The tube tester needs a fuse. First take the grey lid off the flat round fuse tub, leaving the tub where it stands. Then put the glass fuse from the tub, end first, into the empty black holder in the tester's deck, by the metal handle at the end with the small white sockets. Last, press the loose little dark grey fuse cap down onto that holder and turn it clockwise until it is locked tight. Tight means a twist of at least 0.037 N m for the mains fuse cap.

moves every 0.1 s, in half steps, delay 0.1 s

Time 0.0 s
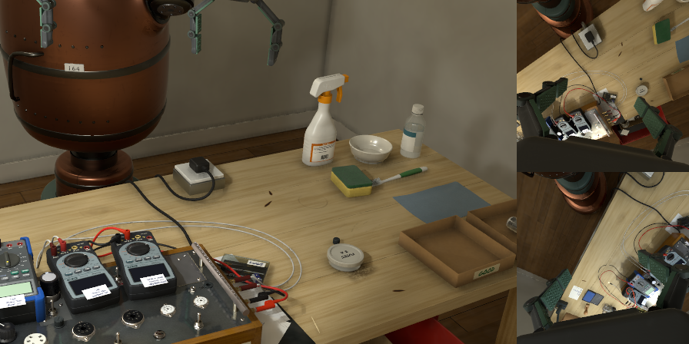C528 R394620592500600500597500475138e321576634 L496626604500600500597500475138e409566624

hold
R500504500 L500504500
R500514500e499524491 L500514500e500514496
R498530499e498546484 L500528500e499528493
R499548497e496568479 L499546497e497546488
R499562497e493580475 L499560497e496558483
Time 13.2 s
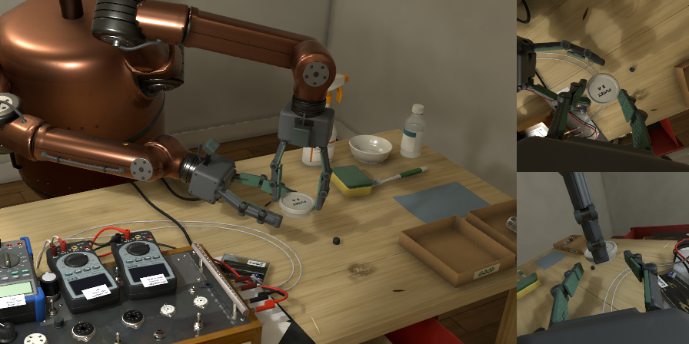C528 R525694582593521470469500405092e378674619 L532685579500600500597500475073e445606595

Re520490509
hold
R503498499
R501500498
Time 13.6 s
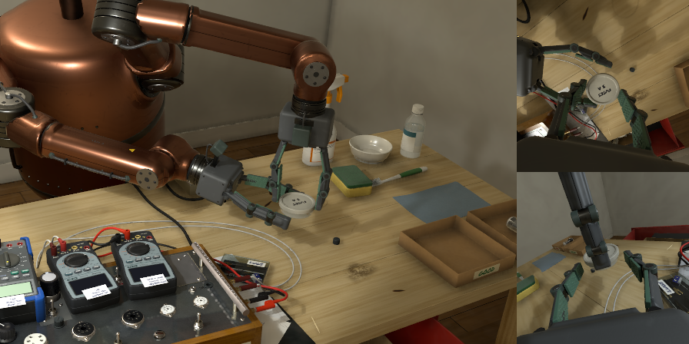C528 R529694581593521470469500405092e382672620 L532685579500600500597500475073e445605595

hold
R500500500500500500460
R499498502500500500460
R499498502500500500460
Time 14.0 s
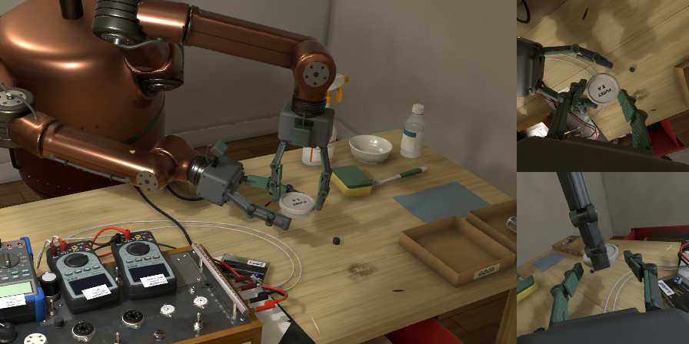C528 R529694581593521469469500405092e383673620 L532685579500600500597500475073e445605595

R499498502500500500460
R500500500500500500460
R498500499500500500460
R499500502500500500460
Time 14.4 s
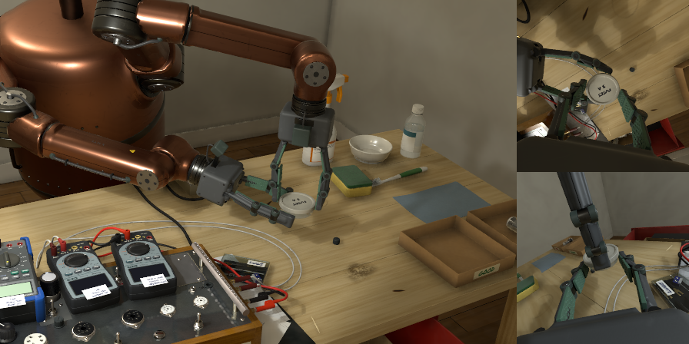C528 R529694581593521469469500405064e383672620 L532685579500600500597500475073e445605595

R499498502500500500490
R499498502500500500490
R499498502500500500490
hold
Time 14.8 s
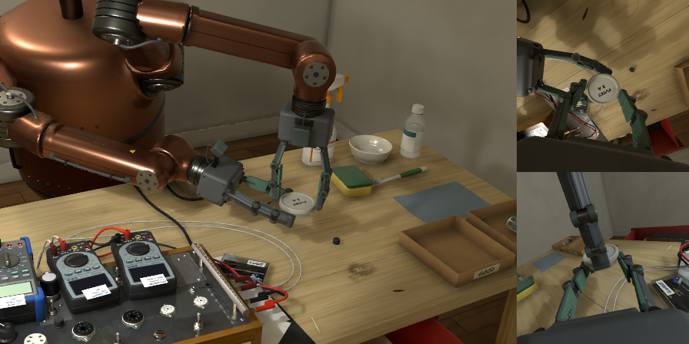C528 R529694581593521469469500405063e383672620 L532685579500600500597500475073e445605595

L500496500
L500492500
L500488500
L500484500
L499482502
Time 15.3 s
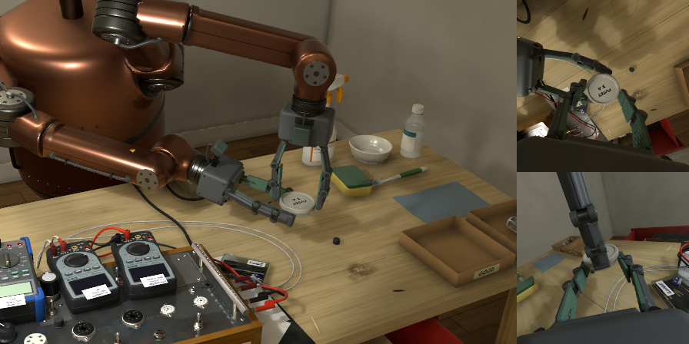C528 R529693581593521469469500405063e383672620 L532684579500600500597500475073e445605595

L497478501
L499482502
L499484502
L500486500
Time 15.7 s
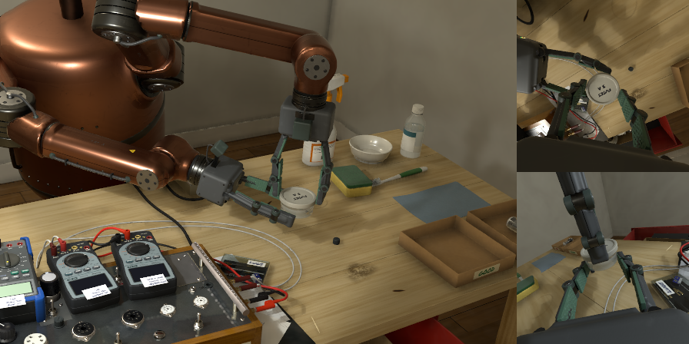C528 R529694581593521469469500405063e383672620 L532681579500600500597500475073e445604596

L499488502
hold
hold
hold
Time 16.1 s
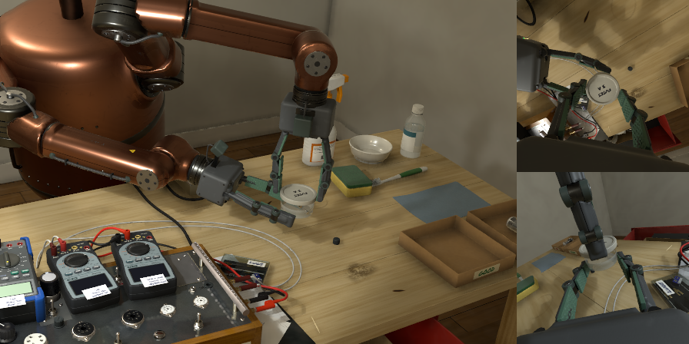C528 R529694581593521469469500405063e383672620 L532680579500600500597500475073e445604596

hold
L503494512
L508490527
L518486555
L527488581e523472518
L536496604e532466522
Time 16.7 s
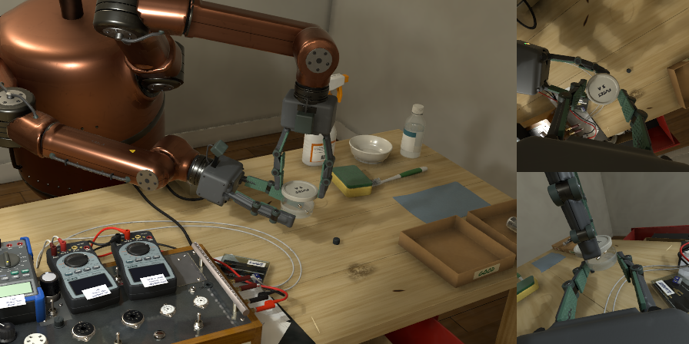C528 R529694581593521469469500405063e383672620 L533679582500600500597500475073e446603597

L540506617e540466523
L537528609
L531550591
L519582562
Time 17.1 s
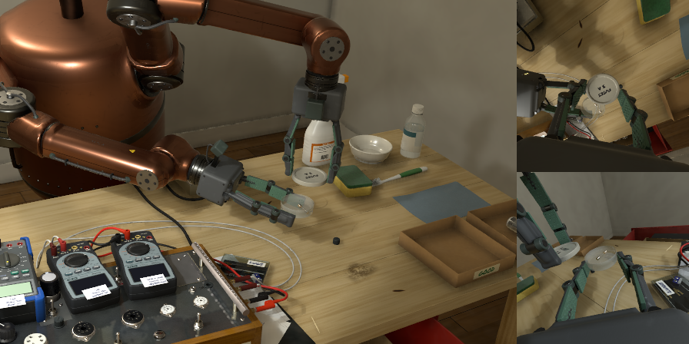C528 R529694581593521469469500405063e383672620 L539679598499600499597500475073e451597600

L511606535e533522484
L504622517e533530479
L500622506e531532478
L498606504e527528481
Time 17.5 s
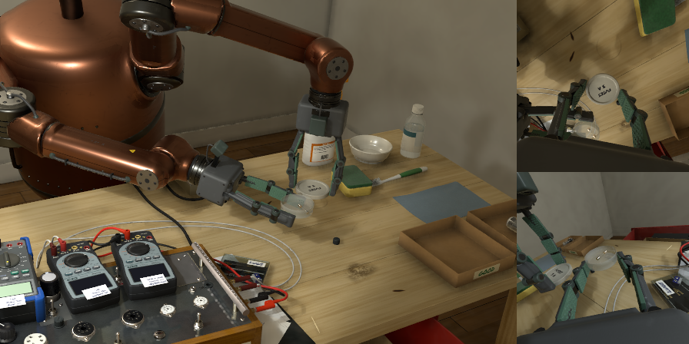C528 R529694581593521469469500405063e383672620 L542694606499600500597501475073e458600599

L499582502
L499554502
L499532502
hold
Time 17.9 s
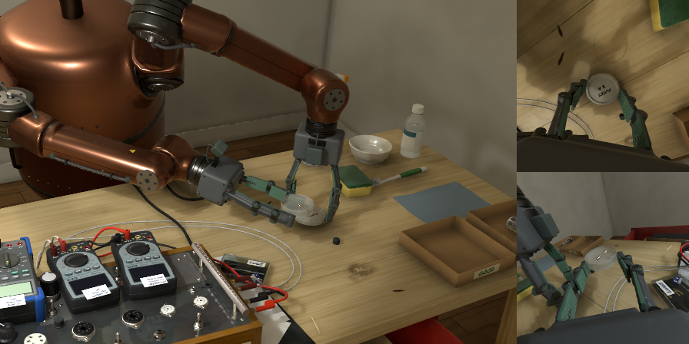C528 R529694581593521469469500405063e383672620 L542708606499600500597501475073e462604596

hold
hold
L497500501500500500519
hold
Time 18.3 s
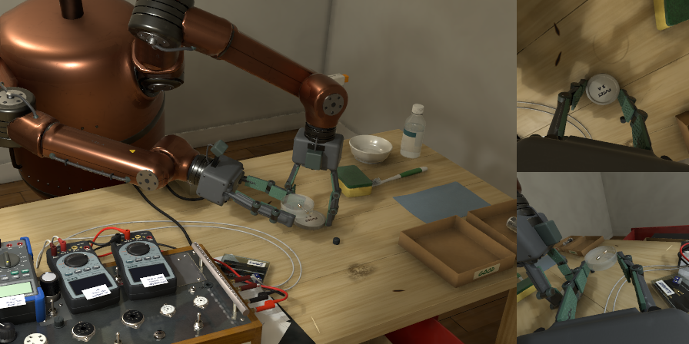C528 R529694581593521469469500405063e383672620 L542710606500600500597500475073e462604596

hold
hold
hold
hold
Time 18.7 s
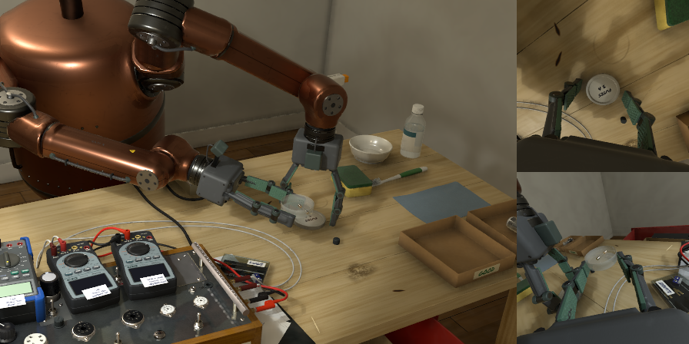C528 R529694581593521469469500405063e383672620 L542710606500600500597500475092e462604595

hold
L500496500
L500490500
L500466500
L500438500
L499402502
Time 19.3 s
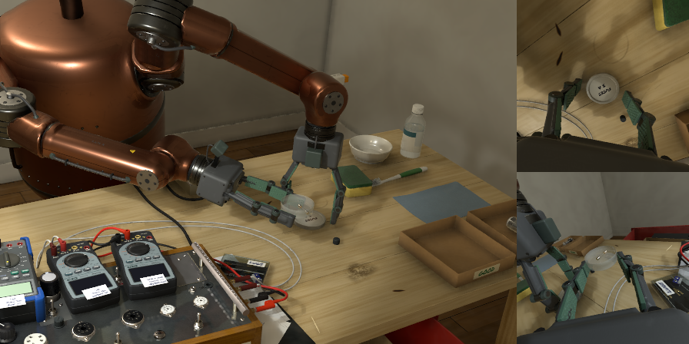C528 R529694581593521469469500405063e383672620 L542708606500600500597500475092e462604596

L497376501e466464525
L496366494e463464526
L493372482500500500492e464468524
L483400458e463486510
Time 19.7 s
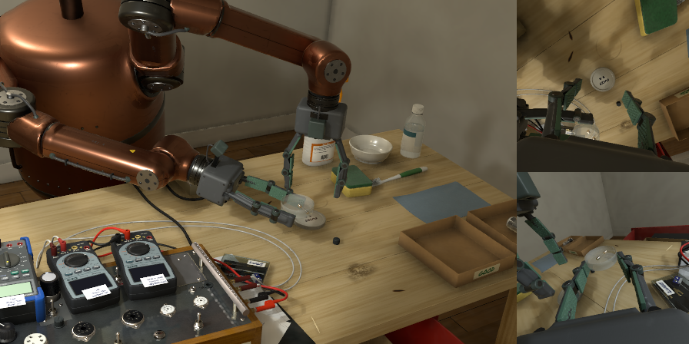C528 R529694581593521469469500405063e383672620 L542690606500600500597500475092e457599599

L473430430e461500501
L465460403e459516489
L460480388e458526482
L460496390e469528480
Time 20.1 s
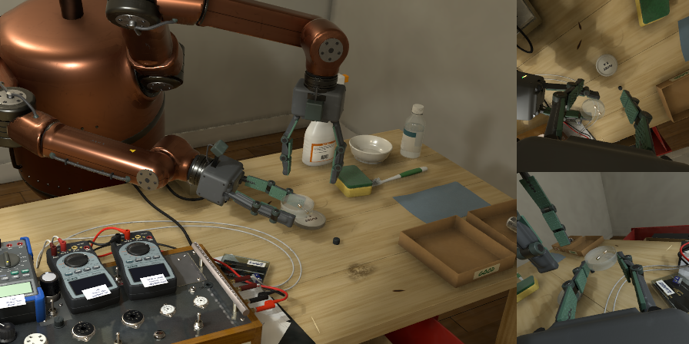C528 R529694581593521469469500405063e383672620 L538679595501600500597500475084e450598600

L463506402
L473522430
L484532456
L493538480
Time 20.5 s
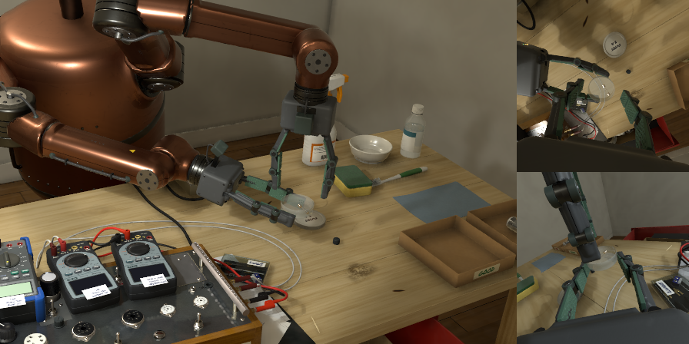C528 R529694581593521469469500405063e383672620 L533681581500600501597500475084e445603597

L497534492
L498524499
L499514502
L499506502500500500500
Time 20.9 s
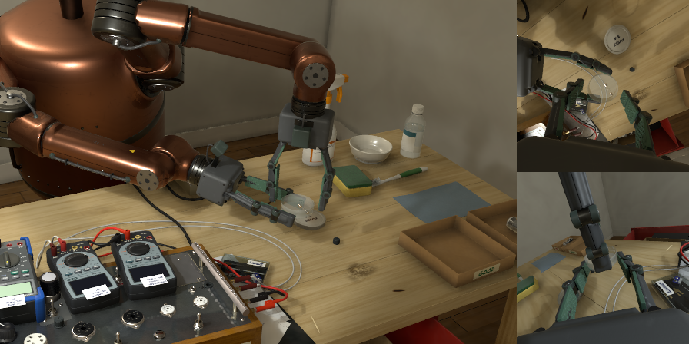C528 R529694581593521469469500405063e383672620 L532686579500600500597500475084e445606595

hold
hold
hold
L499500502500500500475
hold
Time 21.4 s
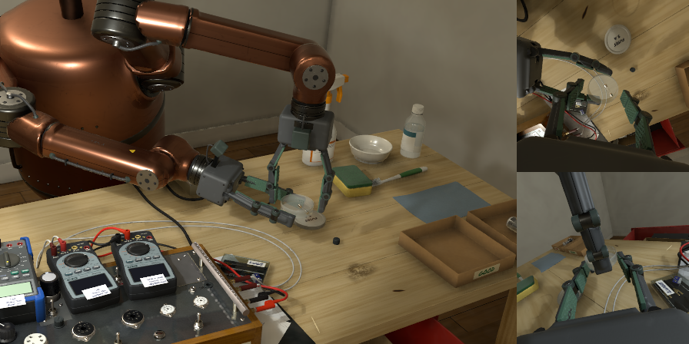C528 R529694581593521469469500405063e383672620 L532686579500600500597500475084e445606595

hold
hold
hold
L500498500
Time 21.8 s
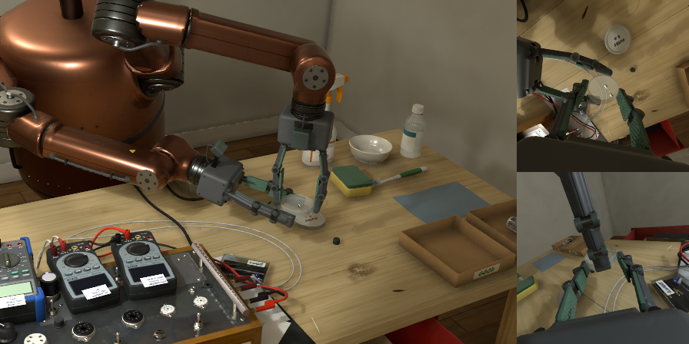C528 R529694581593521469469500405063e383672620 L532686579500600500597500475065e445606595

R500498500500500500521
hold
hold
hold
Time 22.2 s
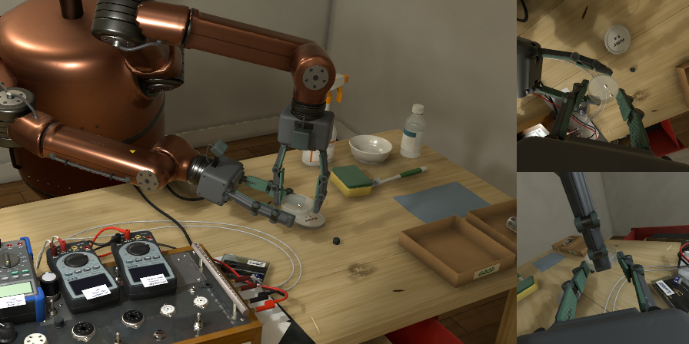C528 R529694581593521469469500405067e383672620 L532686579500600500597500475064e445606595

R499500502
hold
L500498500
R497498503 L505500498
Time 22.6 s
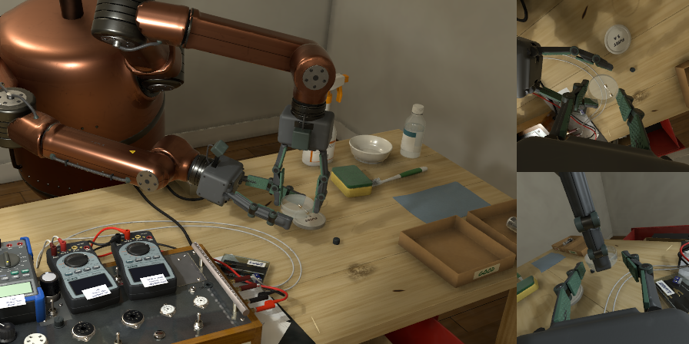C528 R529694581593521469469500405084e383672620 L532686579500600500597500475064e445606595

R491498505 L513502495
R482498506e482478486 L523506492
R470500509e467490482 L533512488
R460500513 L544518484
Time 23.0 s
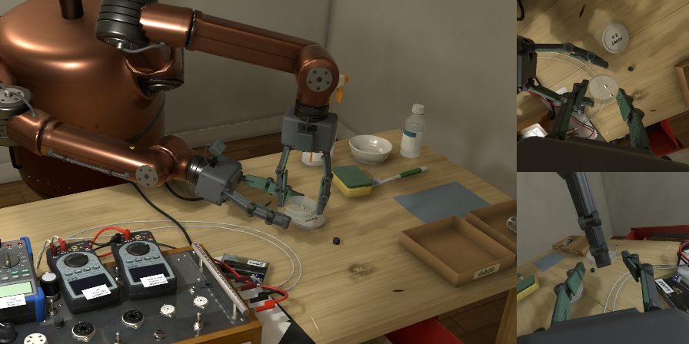C528 R527694581593521469469500405084e382671620 L534687578500600501597500475064e447607594

R452496517 L552526479
R448494515 L560536475
R451490514497500501460 L563544474e566528487
R459486511493498501460 L563550474
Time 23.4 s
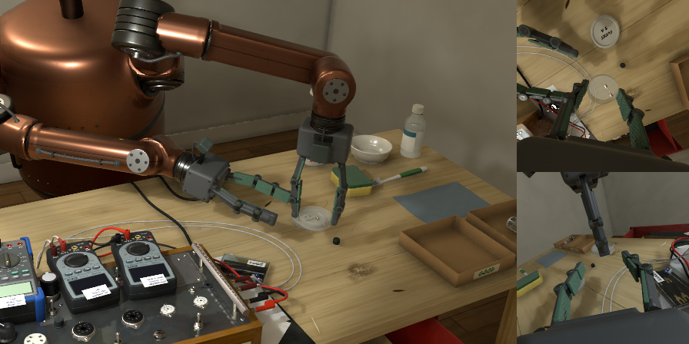C528 R521694583593521469469500405084e374675617 L542691575499600501597501475064e455610592

R468484508485496505460 L560552475
R479484504475494507460 L555554478
R485484500466492509460 L550552480
R490486498458492513460e491454490 L541548485
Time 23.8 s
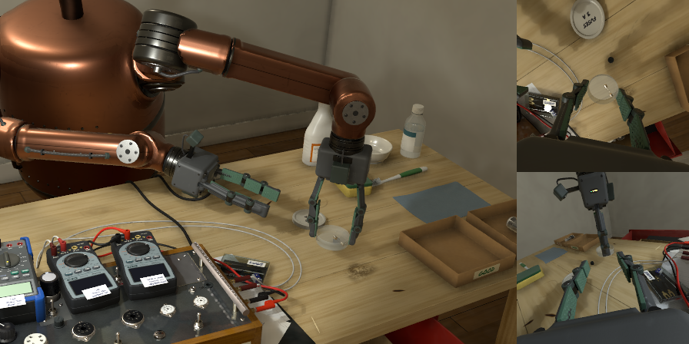C528 R516692584593521469470492405059e368677615 L551699571499600501597501475064e465615590

R493486497453490513460 L533542488
R493488495453490515468 L523534492
R493488495451490514500 L515526495
R494488493450490516500 L508518497
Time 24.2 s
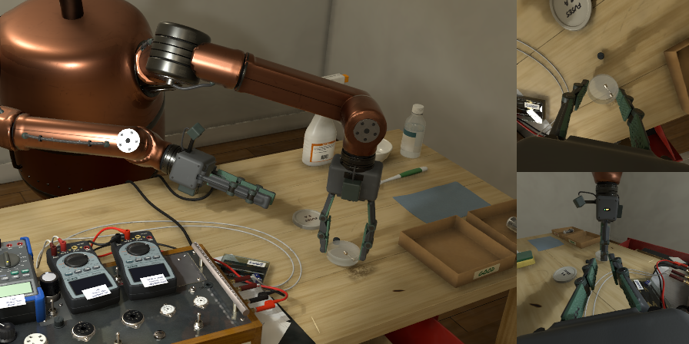C528 R515690584593520469477467408023e366671613 L557706569500600501597500475064e471620588

R492488492450490516500 L505510498
R494488493450490516500
R493488495450490516500 L500502500
R493490495450490516500
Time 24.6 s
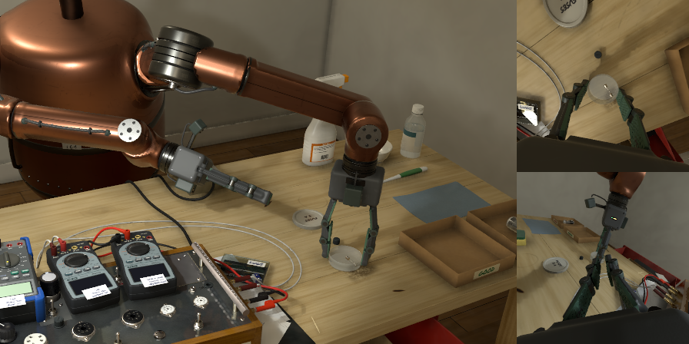C528 R514688582593519469485443420014e366663612 L558708568500600500597500475064e472621588

R493488495450490516500
R493488495450490516500
R494488493450490516500 L497500501500500500519
R494488493451490514500
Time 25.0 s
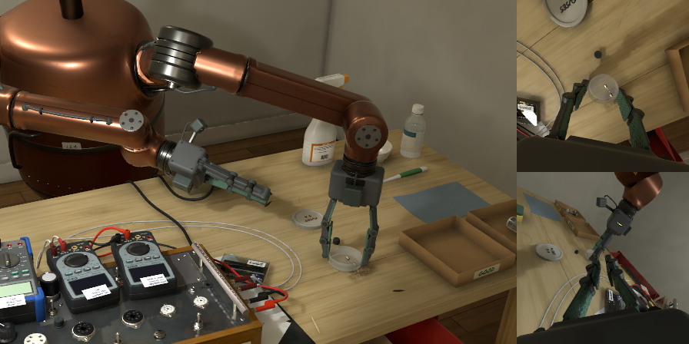C528 R513687582593519469495423437014e366658612 L558708568500600500597500475064e472621588

R493488495451490514500
R493488495451490514500e496480500 L499496502
R493486495450490516500e496482500 L499484502
R494486493450490516500e496486500 L499466502
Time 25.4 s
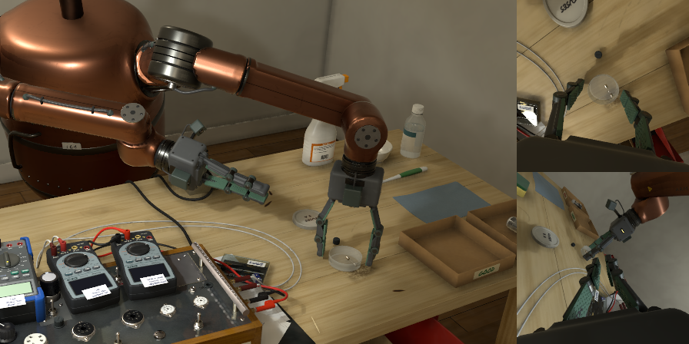C528 R512685581593518469504409459014e366653612 L557708568500600500597500475083e472622588

R492488492453490515500 L500450500
R493490495455492514500 L500442500
R494490498463492510500 L499452502
R496494498473494508500e498494499 L499468502
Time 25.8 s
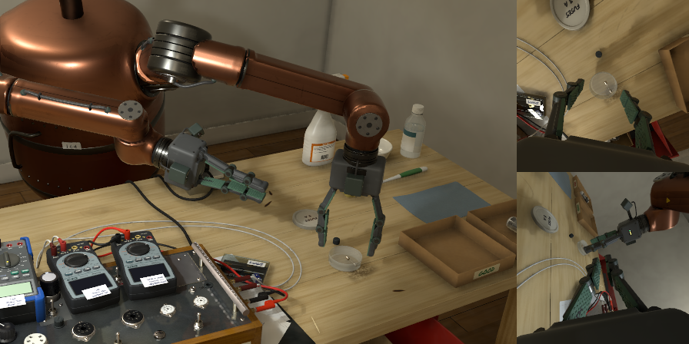C528 R511683579593518469513402484014e365651612 L557701568500600500597500475083e472619589

R498494499482496506500
hold
R498498499495500502500
hold
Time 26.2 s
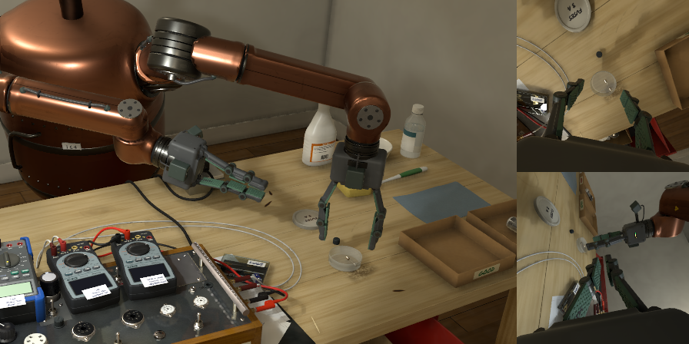C528 R511683579593518469517402494014e365650612 L557699568500600500597500475083e471618589

hold
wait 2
L501500503500494500460
L501500503500488500460
L501504503500476500460
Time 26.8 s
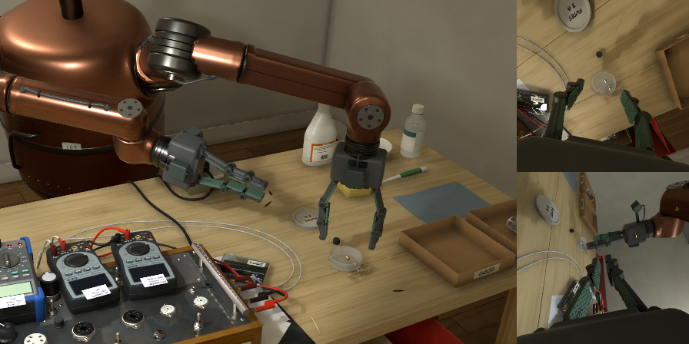C528 R511683579593518469517402494014e365650612 L557699568500600500597500475083e471618589

L501506503500466500460
L501508503500456500460e502512494
L503508503500450500460e503516493
L503508503500448500460
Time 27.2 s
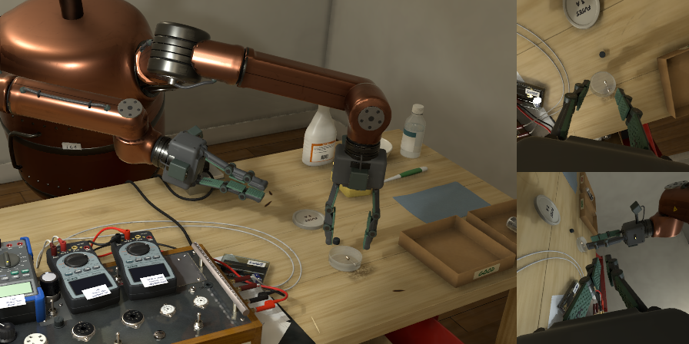C528 R511683579593518469517402494014e365650612 L558700569500600500600500490055e471620588

L503508503500448500466
L503508503500448500500
L503510503500448500500
L503510503500448500500
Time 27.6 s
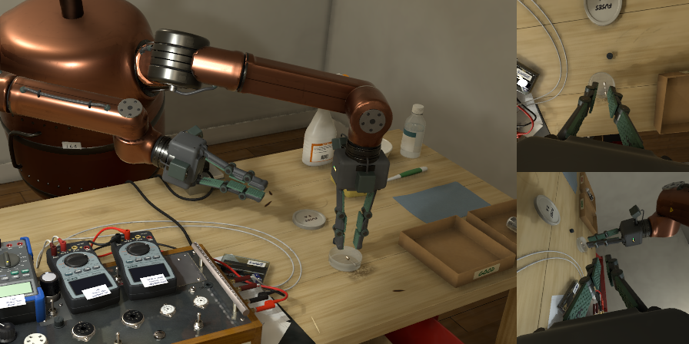C528 R511683579593518469517402494014e365650613 L558701569500600500598500518019e471623587

L503508503500452500500
R499498502 L501506503500462500500
L501504503500472500500
hold
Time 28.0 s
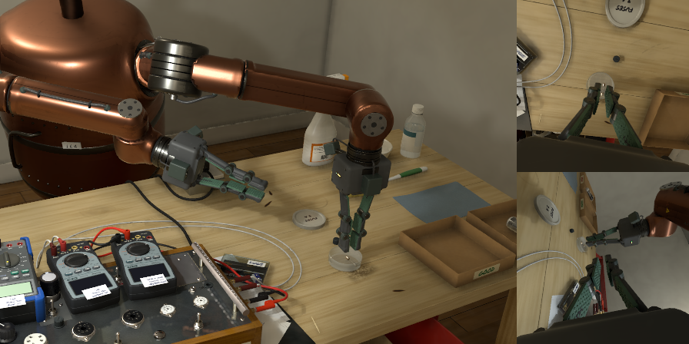C528 R511683579593518469517402494014e365650613 L559703569500600500590500543012e471626586

hold
hold
hold
hold
L500500500
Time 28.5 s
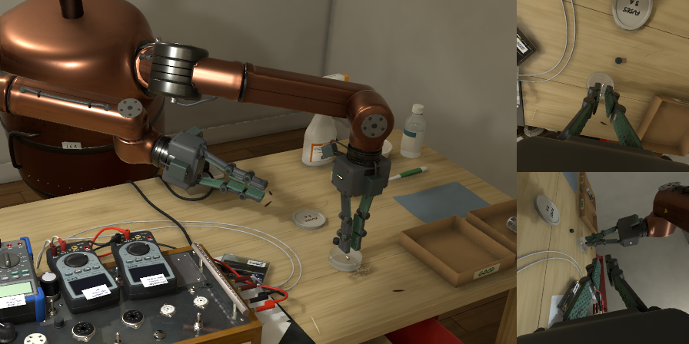C528 R511683579593518469517402494014e365650613 L559703569500600501587500549012e472627585

L498504499
L499508497
L499510497
L501512498
L500514500
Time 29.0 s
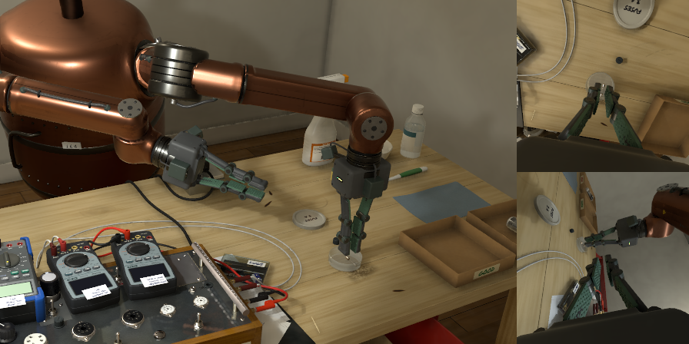C528 R511683579593518469517402494014e365650613 L559704569500600501587500549012e472628585

L499514502
L499514502
L499514502
L499514502
